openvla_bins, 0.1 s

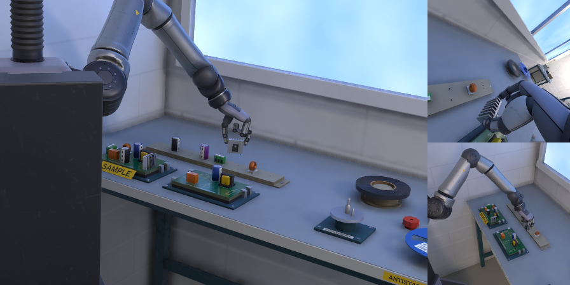R 62 -5 1947, -7 95 32, 99 9 -7, 24, tips 13 13 104, 13 63 105, 5 37 53, -9 35 48. Base. Camera 715, 6 -95 -31

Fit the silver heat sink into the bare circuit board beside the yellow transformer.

128 128 118 126 159 138 29 128 128 128 128 128 128 128 128 128 128 128 128 128 128 128
